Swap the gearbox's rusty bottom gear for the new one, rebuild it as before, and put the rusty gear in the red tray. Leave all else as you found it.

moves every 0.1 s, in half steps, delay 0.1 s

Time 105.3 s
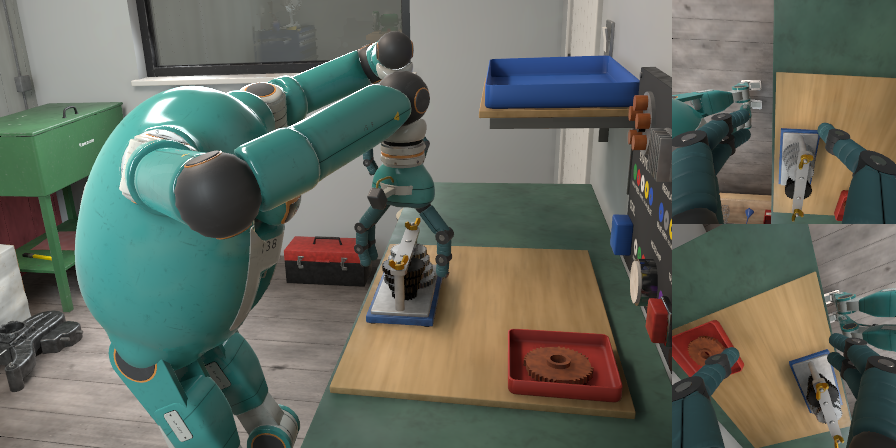C520 R518596475498600501413498550099t500441645i512557646m488557647e465552425 L525591587498600501597502477075t500547645i512454647m488454647e519547660

hold
hold
hold
hold
hold
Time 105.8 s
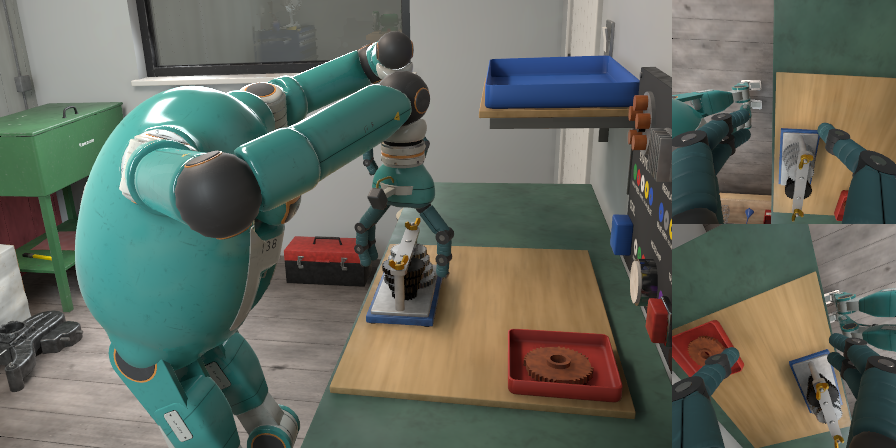C520 R518596475498600501413498550099t500441645i512557646m488557647e465552425 L525591587498600501597502477075t500547645i512454647m488454647e519547660

done
